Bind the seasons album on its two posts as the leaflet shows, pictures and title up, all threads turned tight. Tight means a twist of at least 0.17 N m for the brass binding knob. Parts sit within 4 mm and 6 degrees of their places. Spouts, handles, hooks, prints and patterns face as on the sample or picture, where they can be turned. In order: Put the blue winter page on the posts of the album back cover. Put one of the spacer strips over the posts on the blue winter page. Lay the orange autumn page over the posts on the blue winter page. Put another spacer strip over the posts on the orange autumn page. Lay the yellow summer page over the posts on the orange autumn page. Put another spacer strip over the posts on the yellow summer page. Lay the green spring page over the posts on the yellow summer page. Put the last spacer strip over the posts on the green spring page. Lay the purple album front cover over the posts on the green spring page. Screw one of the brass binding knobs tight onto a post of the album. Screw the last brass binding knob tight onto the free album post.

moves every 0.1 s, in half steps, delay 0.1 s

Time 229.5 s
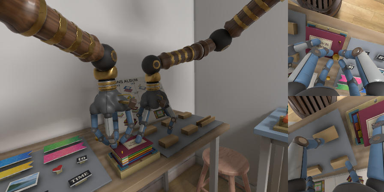C511 R510567393501600501415500553105t500437679i646500658m500562679r354500658e602472433 L471559359500600500527500404031t500525679i525500679m500475678r475500679e450453263

Ri501500497 L502498498500408500500e498498502
Ri500500498 L502498498500408500500e498498502
Ri502500497 L502498498500408500500e498498502
L502498500500408500500e498498502
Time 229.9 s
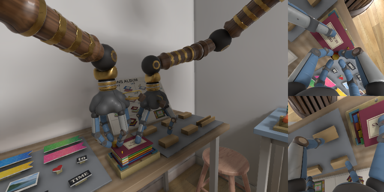C511 R510567393501600502415500553105t500437679i645500657m500562679r354500658e602472432 L470559359500600500584500446031t500525679i525500679m500475678r475500679e450453263

L504500500500408500500e500502502
L504502500500408500500e500504502
L502504498500408500500e502504502
Ri503500497 L502508498500408500500e500502504
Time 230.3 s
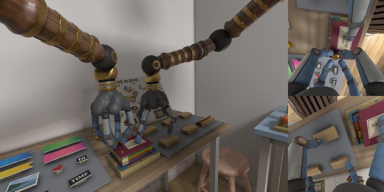C511 R510568393501600502415500553105t500437679i645500657m500562679r354500658e602472432 L471560359501600500599499514031t500525679i525500679m500475678r475500679e450453263

L502508500500412500500t500498500i498500500m500501500r502500500e500504504
Ri503500498 L502504500500444502500t500496500i495500500m500504500r505500500e500506504
L502500498500480502500t500496500r505500500
L504500498t500496500i495500500m500504500r505500500
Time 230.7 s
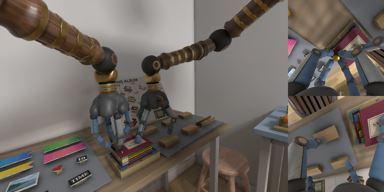C511 R510568394502600502415500553105t500437679i649500654m500562679r354500658e602472432 L470561359500600500584500555025t500522679i522500679m500478679r478500679e450454264

Ri497500503 Lt500499500i499500499m500501500r501500499
Ri496500504 Lt500497498i495500497m500505497r506500497
Ri495500504 Lt500494497i490500495m500510495r510500495
Ri495500505 Lt500491495i485500492m500514492r514500492
Ri495500505 L504496500500506500500t500494497i488500494m500511495r511500494
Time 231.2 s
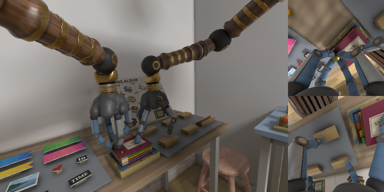C511 R510568394502600503415500553105t500437679i649500654m500562679r354500658e601472432 L470562359500600500584500555018t500518677i519500678m500481677r482500678e450455263

Ri494500506 L504496500500546500500t500496498i491500496m500508496r508500496
Ri493500507 L504496498500590500500e441422552
Ri492500507 L502496498500612500500i490500495r509500496
Ri492500507 L502498500500616498500t500495498i488500494m500510495r511500495
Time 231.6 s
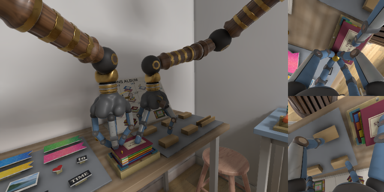C511 R510568394502600502415500553105t500437679i648500656m500562679r354500658e602471432 L471562359500600500600500499019t500519677i519500678m500480678r482500678e440441273

Ri493500506 L502496500500616498500t500494497i487500493m500512494r512500494e448412587
Ri492500507 L502496498500614500500r513499493e453408597
Ri492500507 L502498498500614500500t500493496
L504496498500614498500
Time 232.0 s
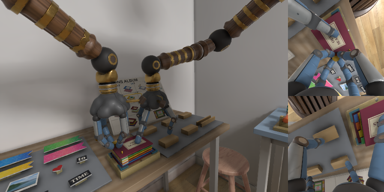C511 R510568393502600502415500553105t500437679i647500656m500562679r354500658e602472433 L471562359500600500562500422018t500518677i519500678m500481678r482500678e430422293

Ri491500508 L502496498500606498500e486448570
L502496500500598500500e495478532
L504496498500594500500e498494512
Ri492501507 L504498498500592500500e500502506
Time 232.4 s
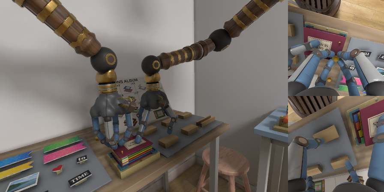C511 R510568393501600502415500553105t500437679i647500657m500562679r354500658e602471432 L470562359500600500488500401018t500518677i519500678m500481678r482500678e428415302

L504496500500592500500e500502500
L504496500500592500500e500500504
Ri493500506 L504498498500592500500e500500506
Ri493500506 L504496498500592500500e500500502
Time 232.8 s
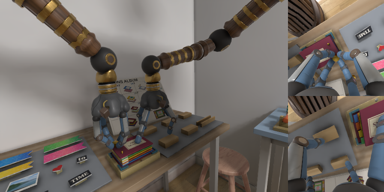C511 R510568393501600502415500553105t500437679i647500657m500562679r354500658e602471432 L470562359500600500426500433018t500518677i519500678m500481678r482500678e428415302

L504496498500592500500e500500502
Ri491500507 L504496498500592500500e500500502
L504496498500592500500e500500502
Ri491501507 L504498498500592500500e500502502
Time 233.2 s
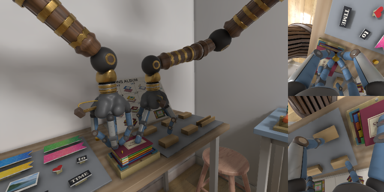C511 R510568393501600502415500553105t500437679i647500656m500562679r354500658e602471432 L470561359500600500400500498018t500518677i519500678m500481678r482500678e428415302

Ri491501508 L504498498500592500500e500502502
Ri490501509 L504496498500592500500e500502498
L504496498500592500500e500502498
Ri490500508 L504496498500592500500e500500504
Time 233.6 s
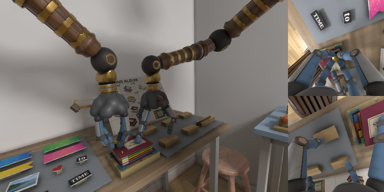C511 R510568393501600502415500553105t500437679i647500657m500562679r354500658e602472433 L470562359500600500423500564018t500519678i519500678m500481678r482501678e428416301

Ri491500507 L504496498500592500500e498494502
Ri491500507 L504496498500592500500e500500502
L502498498500592500500e500502500
Ri491500508 L502496498502592500500e500496502
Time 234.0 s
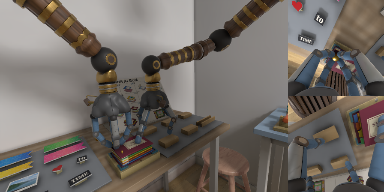C511 R510568393501600502415500553105t500437679i646500657m500562679r354500658e602472433 L470562359500600499484501599018t500519677i519500678m500481678r482501678e428416302

Ri490500508 L504496498502592500500i487501493m501511494r514498492e500498498
L502496498500592500500e500500498
L502496498500574500500e500498504
L502496498500536500500
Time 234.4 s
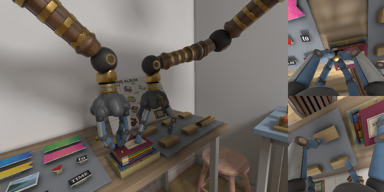C511 R510567393501600502415500553105t500437679i646500658m500562679r354500658e602471433 L471561359500600500548500588018t500519678i519501678m501481678r482500678e428415302

Ri490501508
L502496498500500500500
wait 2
Lt500495497i489500494m500509495r511499494
Ri490500509 L502494498t500498499i496500498m500503498r504500498
L502492498t500501500i501500500m500499500r499500500
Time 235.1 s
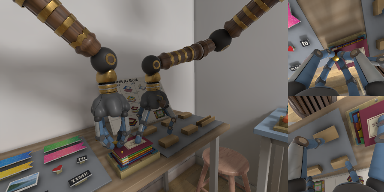C511 R510568393501600502415500553105t500437679i646500657m500562679r354500658e602471433 L471562359500600500551500586018t500519678i519501678m501481678r482500678e428415302

L504492498500492500500t500501500i501500500m500499500r499500500e502504490
Ri492500507 L504488500500452500500t500502500i501500500m500498500r498500500e509528452
Ri491500507 L502488498500406500500t500502500i502500500m500498500r498500500e520556415
L502492498500388500500t500503500i503500500m500497500r497500500e529576405
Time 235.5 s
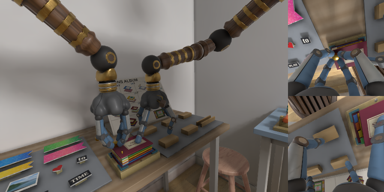C511 R510567393501600501415500553105t500437679i645500658m500562679r354500658e602471433 L471560359500600500527500596023t500521678i521501678m501479678r480500678e430421291

Ri492500507 L502496498500386502500t500503500r496500500e537586409
Ri490500508 L502498500500384502500i503499500m500497500r496500500
L502500500500384500500t500502501m499498501e552590425
Ri492500506 L502500498500386500500r498500501
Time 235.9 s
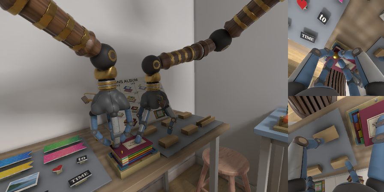C511 R510567393501600502415500553105t500437679i646500658m500562679r354500658e602472433 L471559359501600500442500581029t500524678i525500678m501476678r476500678e440440272

Ri491500507 L504500498498388502500
L504500500498396502500e543564467
L502500500500404502500e520528487
L502500500500408502500e502504500
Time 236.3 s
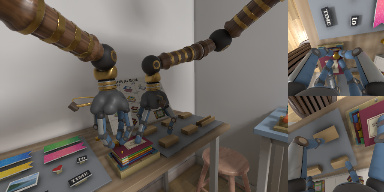C511 R510567393501600502415500553105t500437679i646500658m500562679r354500658e602472433 L471559359501600500401501511031t500525679i525500678m500475679r474500679e450453263

L502498500500408500500e496496504
L502498500500408500500e496498504
L502498498500408500500e498500504
L502498498500408500500m500499500e498498504
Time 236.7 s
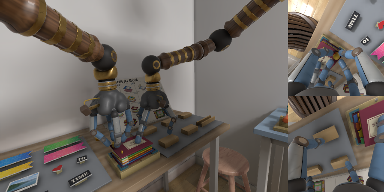C511 R510568393501600502415500553105t500437679i646500657m500562679r354500658e602472433 L471559359500600500418500443031t500525679i525500679m500475679r474500679e450453263

L502498500500408500500e498500504
Ri491500507 L502498500498410500500e498502504
L502498498498410500500e498500504
L502498498500408500500e498498502
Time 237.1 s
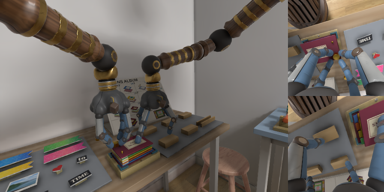C511 R510567393501600502415500553105t500437679i646500658m500562679r354500658e602471433 L471559359500600500475500403032t500525679i525500679m500474679r474500679e450453263

Ri490500508 L502500500500408500500e498500502
Ri489499509 L502498500500408500500e498498502
L502498500500408500500e498498502
L504498498500408500500e498498502
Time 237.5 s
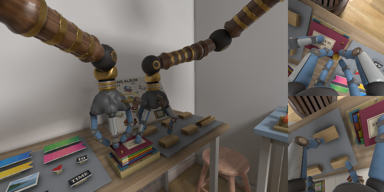C511 R510567393501600502415500553105t500437679i646500657m500562679r354500658e602471433 L470559359501600500545500411032t500525679i525500679m500474679r474500679e450453263

L504498498500408500500e498498502
Ri490500509 L502498498500408500500e500500502
L502500500500408500500e500502502
Ri490500508 L502502500500408502500e498502504
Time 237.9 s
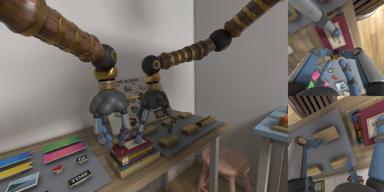C511 R510567393501600502415500553105t500437679i646500658m500562679r354500658e602472433 L471559359501600500593499462032t500525679i525500679m500474679r474500679e450453263

Ri492500507 L502504498500408502500e498502504
Ri494500506 L502506498500408500500e500502502
Ri494500505 L502508498500408500500e502504502
Ri495500504 L502506500500430500500t500495500i496500500m500505500r505500500e502506502
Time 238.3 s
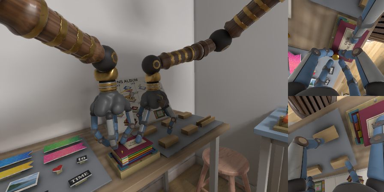C511 R510567393501600501415500553105t500437679i644500659m500562679r354500658e602471433 L470561359500600500591500541032t500525679i525500679m500474679r474500679e450454264

L504502500500468500500
Ri494500505 Lt500495500i496500500m500505500r506500500
Lt500497500i495500500m500505500r504500500
Ri495500504 Lt500498499i496500498m500504498r504500498
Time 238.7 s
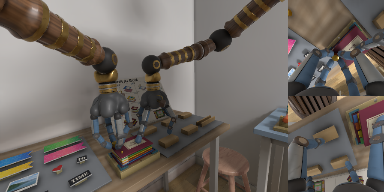C511 R510567393501600501415500553105t500437679i644500659m500562679r354500658e602472433 L471561359500600499584500554022t500520679i522500679m500478679r479500679e450455264

Lt500495497i492500496m500508495r508500495
Lt500494496i490500494m500510494r509500494
Li491500495m500509495r507500496
Ri496500503 L502498498500526500500e478474517
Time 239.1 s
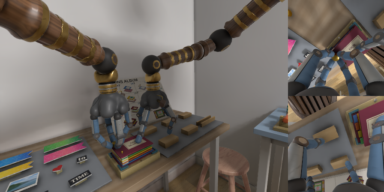C511 R510567393501600501415500553105t500437679i644500660m500562679r354500658e602472433 L471562359500600500585500553019t500519678i520500678m500480678r482500678e450455264

L502498498500574500500m501508496
Ri496500502 L502498498500606500500t500495497m502509495r508499496e436412562
Ri497500501 L502496500502614500500t500494497i490502495m502510495r509499496
Ri499501500 L504496500500616498500t500493497i488502494m505512494r510498495e444408582
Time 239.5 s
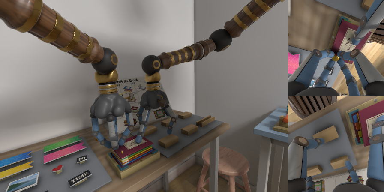C511 R510567393501600501415500553105t500437679i644500660m500562679r354500658e602472433 L470562359500600500599500485018t500518678i520499678m498481678r482501678e438439275

Ri500501499 L504496500500616498500t500492496i488502493r511498494e451410593
R506506500508500496500i501501498 L504496500500616498500m504512493
Ri502501497 L504496500500616500500i488503494e467414603
Ri503500496 L504496500500610500500e478434587
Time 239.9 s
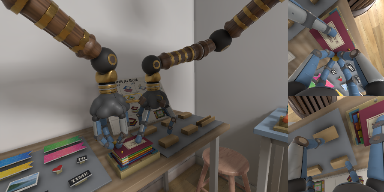C511 R510567393501600501415500553105t500437679i645500659m500562679r354500658e603472433 L470562359500600500559500419018t500518678i519499677m499481678r482500678e429419296

Ri504500495 L504496500500600498500e491466544
Ri505500494 L504496498500594498500e498490512
Ri506500493 L504498498500592500500e498498502
Ri506501492 L504498498500590500500e500504500
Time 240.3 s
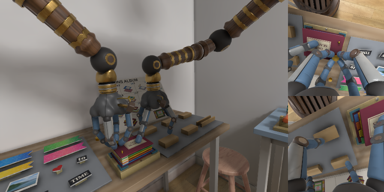C511 R510568394501600502415500553105t500437679i647500656m500562679r354500658e602472433 L470562359500600500485500401018t500518678i519499678m500481677r482501678e428415302

Ri505501493 L506496500500590500500e500502502
R502502498i506501492 L506498500500592500500e500504500
Ri506500491 L504498498500592500500e500502500
Ri507500491 L504498498500592500500i488503493m502510495e500502502
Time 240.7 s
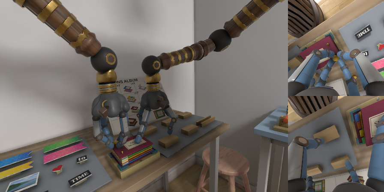C511 R510568394502600503415500553105t500437679i651500653m500562679r354500658e602472432 L470562359500600500424500435018t500518678i519500678m500481677r482501677e428415302

Ri506500492 L504498498500592500500e500502502
Ri505500493 L504498498500592500500e500502500
Ri504500494 L504498498500592500500e500502500
L504498498500592498500e500500502
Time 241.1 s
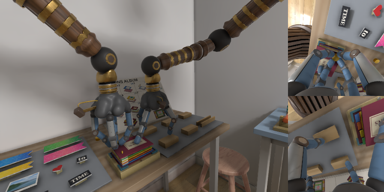C511 R510568394502600504415500553105t500437679i654500650m500562679r354500658e601471432 L470561359500600499400500501019t500519678i518501677m500481677r481501678e428415302

Ri503500495 L506498500502592498500i493501496r513497493e500500498
Ri503500495 L506500502502594500500t500490494i496500498r517497491e500504502
Ri503500495 L504498500500594500500i494499498m498509496e500502502
Ri503500495 L506498500500592500500e500504498
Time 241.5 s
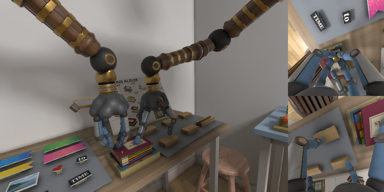C511 R510568393502600504415500553105t500437679i654500650m500562679r354500658e601471432 L470561359500600500425500566018t500519678i517503676m503482677r480500678e428415302

Ri503500495 L506498500502592500500i493498497m496510495r514499493e500502498
Ri502500496 L506498498500592500500e498498502
Ri502499496 L504498498500592500500e500502500
Ri502499496 L504500498500592498500e500502498
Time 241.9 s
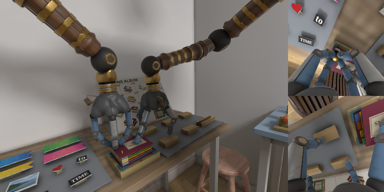C511 R510568394502600504415500553105t500437679i654500650m500562679r354500658e601471432 L470561359500600500487500599018t500518677i518502677m502481678r481500678e428415302

Ri502499496 L504500498500592498500t500492496i492499496m495511494r514499492e500502498
Ri502500496 L504498498500586500500e500502502
Ri502500497 L504498496500552500500
Ri502500497
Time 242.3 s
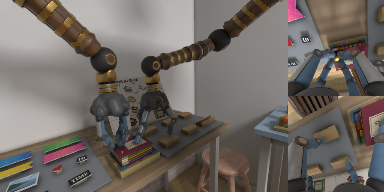C511 R510568394502600504415500553105t500437679i654500650m500562679r354500658e601471432 L470561359500600500551500586018t500518677i518501677m501481678r481501678e428415302

Ri501500497 Le500502494
Ri501500497
Ri501500497
Ri502500497 Lt500494497i495499498m496508496r512499494
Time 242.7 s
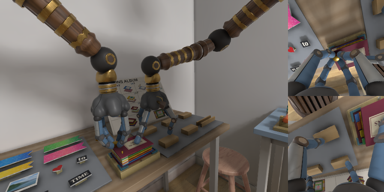C511 R510568394502600504415500553105t500437679i653500650m500562679r354500658e601471432 L470561359500600500553500585018t500518677i518501677m501481677r481501678e428415301

Ri502500497 Lt500498499i498500499m499503499r504500498
Ri502500497 L504498498t500501500i501500500m500499500r499500500
Ri502500497 L504496496t500501500i501500500m500499500r499500500
Ri502500497 L504492496500492500500t500502500i501500500m500498500r498500500
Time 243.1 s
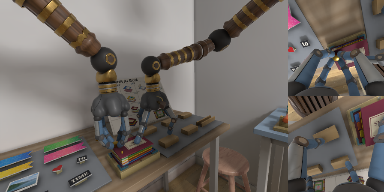C511 R510568394502600504415500553105t500437679i653500650m500562679r354500658e601471432 L471561359500600500553500585021t500520678i520501677m501479678r480501678e428415301

L504490498500450500500t500502500i502500500m500498500r497500500
L502488498500404500500t500502499i502500499m500497500r497500500e520556413
L500492498500386502500m500498500e529578401
L502498498500384502500t500502500i501499500r498499500e537586407
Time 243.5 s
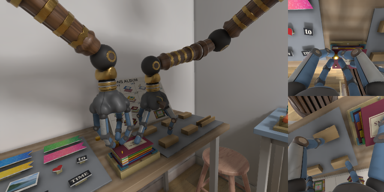C511 R510568393502600504415500553105t500437679i653500651m500562679r354500658e601471432 L471559359501600500495500600026t500522677i522501677m501477678r477501678e432425286

L502500500500386500500t500503501i502499501m499498500r498499500
L502500500500386502500i503499501e552590423
L504500500500384502500t500502501i503499502m499498501
Ri502499496 L504498500500386502500
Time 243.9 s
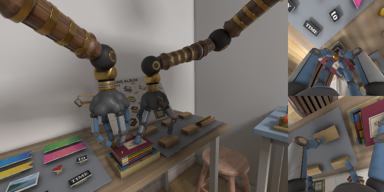C511 R510568394502600503415500553105t500437679i653500651m500562679r354500658e601471432 L471559359501600500419501558030t500525678i525500678m500475678r475500678e444445268

Ri502499496 L502498498498396502500i501500501e541560467
Ri502500496 L502500498498404500500r499500500e516524492
Ri502500496 L502500500500408500500e500502502
Ri502500496 L502498500500408502500e498500504
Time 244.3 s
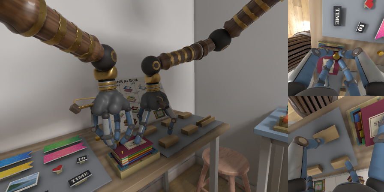C511 R510568394502600504415500553105t500437679i653500651m500562679r354500658e601471432 L471559359501600500401501485032t500525679i526500679m500474679r474500678e450453263

Ri502500496 L502498500500408502500e498500504
Ri502500496 L502498500500408500500e498500504
Ri502500496 L502498498500408500500e498500504
Ri502500496 L502498498500408500500e498498504
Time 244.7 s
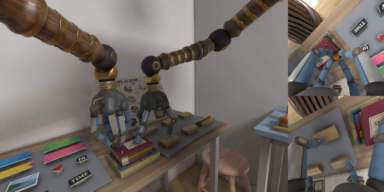C511 R510568394502600504415500553105t500437679i653500651m500562679r354500658e601471432 L471559359500600500436500423032t500525679i526500679m500474679r474500678e450453263

Ri502499496 L502498498500408500500e498498504
Ri502499496 L502500500500408500500e498500504
Ri502500496 L502498500500408500500e498500504
Ri502500496 L502498498500408500500e498500504
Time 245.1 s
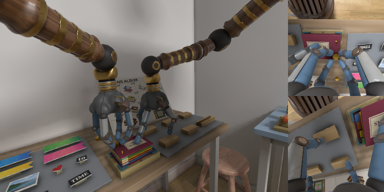C511 R510568394502600504415500553105t500437679i653500651m500562679r354500658e601471432 L470559359500600500502500400032t500525679i526500679m500474679r474500678e450453263

Ri502500496 L504498498500408500500e498500502
Ri503500496 L504498498500408500500e498498502
L502498500500408500500e498498504
L502498500500408500500e498500504
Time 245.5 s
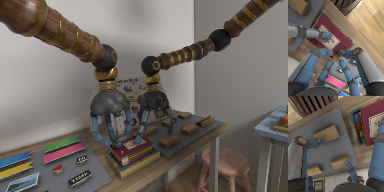C511 R510568394502600504415500553105t500437679i653500651m500562679r354500658e601471432 L471559359500600500567500426032t500525679i526500679m500474679r474500678e450453263

L502498498500408500500e498500502
L502500498500408500500e498500502
L502502498500408500500e500500502
L502504498500408500500e500502502
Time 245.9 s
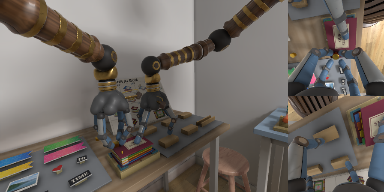C511 R510568394502600504415500553105t500437679i653500651m500562679r354500658e601471432 L471560359501600500599499488032t500525679i526500679m500474679r474500678e450453263

L502506500500408500500e500504504
Ri503500496 L504508500500408500500e500506504
L504506498500430502500t500495500i495500500m500505500r504500500e500504502
L504502498500468502500
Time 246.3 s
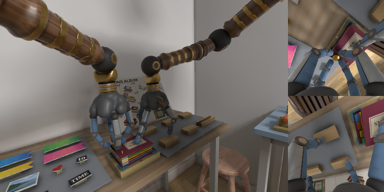C511 R510568394502600504415500553105t500437679i653500650m500562679r354500658e601471432 L471562359500600500586500551030t500524679i525500679m500475679r475500678e450454264

Lt500495500i494500500m500506500r504500500
Lt500497500i500500499r504500500
Lt500499500i497500498m500502499r501500500
Lt500496498i491500496m500507496r505500497
